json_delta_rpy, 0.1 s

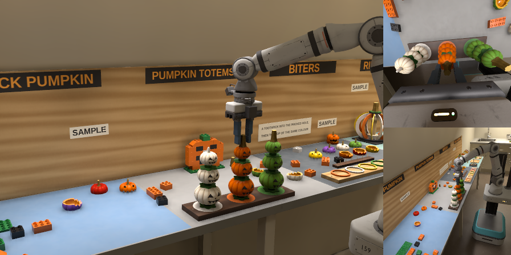R 342 -392 1014, 0 0 -100, -100 2 0, 33. Base. Camera 1152 578 1334, -52 -82 -22, -84 54 1

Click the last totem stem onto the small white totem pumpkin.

{"arm": {"position": {"x": 0.1, "y": -0.5, "z": 5.6}}}
